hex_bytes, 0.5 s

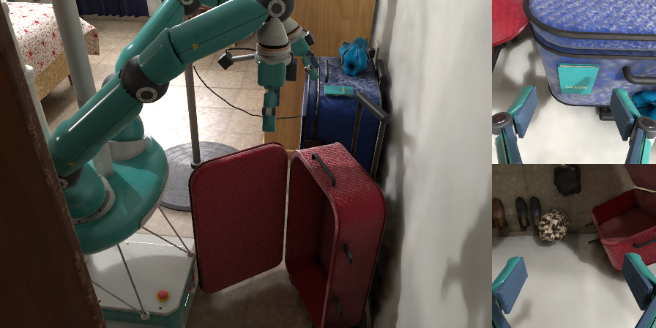R 48 460 803, 0 100 0, 14 0 99, 96. L 223 612 1369, 53 85 -8, 15 0 99, 77. Camera 1420, -1 58 81, 100 1 0

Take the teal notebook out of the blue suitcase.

8008008008008008000006D7846ABD800800800336
